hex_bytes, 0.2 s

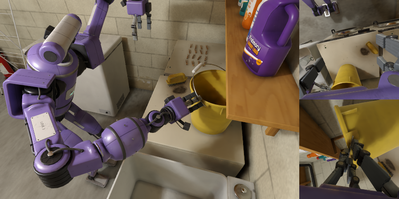R 189 549 556, 79 15 60, -40 86 32, 3. L -64 383 882, 0 100 0, 29 0 96, 128. Camera 1668, -3 70 72, 100 4 0

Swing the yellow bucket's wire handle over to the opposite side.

8097AB8067848149B0FFF800800800800800800000
